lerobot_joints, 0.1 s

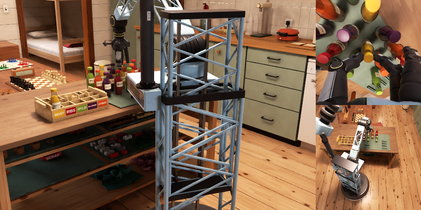R joints -6 45 6 85 -9 47 37, 833 130 965, 7 -3 -100, 93 -36 8, 22, tips 0 -24 175, 30 102 173, 0 22 177, -30 101 173. Torso joints 543. Base. Camera -1354 562 1464, 90 -28 -33, -30 -96 0
{"j1.pos": -6.3, "j2.pos": 45.3, "j3.pos": 6.1, "j4.pos": 84.8, "j5.pos": -9.0, "j6.pos": 46.6, "j7.pos": 37.4, "grip.pos": 15, "thumb_x.pos": 0.0, "thumb_y.pos": -23.8, "thumb_z.pos": 175.3, "index_x.pos": 30.3, "index_y.pos": 102.2, "index_z.pos": 173.2, "middle_x.pos": 0.0, "middle_y.pos": 21.9, "middle_z.pos": 177.3, "ring_x.pos": -30.3, "ring_y.pos": 101.4, "ring_z.pos": 173.5, "t1.pos": 543.1, "forward.pos": 0.0, "left.pos": 0.0, "turn_left.pos": 0.0}

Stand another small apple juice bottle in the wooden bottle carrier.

{"j1.pos": -5.6, "j2.pos": 44.2, "j3.pos": 7.2, "j4.pos": 84.7, "j5.pos": -9.7, "j6.pos": 47.9, "j7.pos": 37.9, "grip.pos": 5, "thumb_x.pos": 0.0, "thumb_y.pos": -8.6, "thumb_z.pos": 170.2, "index_x.pos": 30.3, "index_y.pos": 99.2, "index_z.pos": 175.2, "middle_x.pos": 0.0, "middle_y.pos": -1.1, "middle_z.pos": 168.2, "ring_x.pos": -30.3, "ring_y.pos": 98.2, "ring_z.pos": 175.4, "t1.pos": 544.3, "forward.pos": 0.1, "left.pos": 0.0, "turn_left.pos": 0.0}
